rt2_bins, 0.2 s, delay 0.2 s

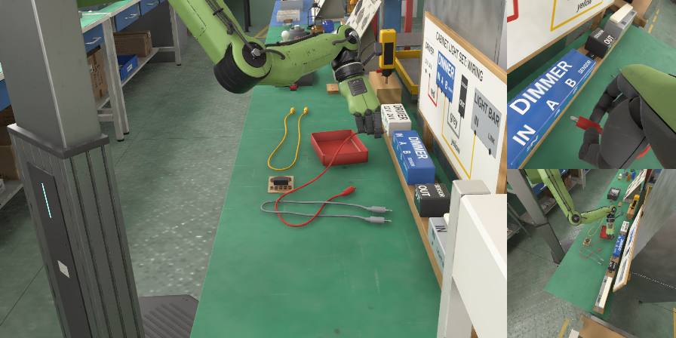R 388 -499 82, 19 -11 -97, -66 -75 -4, 0, tips 18 36 106, 19 56 108, 7 45 63, -10 43 56. Base. Camera -603 -1133 553, 63 65 -42, 70 -71 -6

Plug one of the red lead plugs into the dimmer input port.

0 135 132 113 134 125 119 254 128 128 128 128 128 128 128 128 128 128 128 128 128 128 128
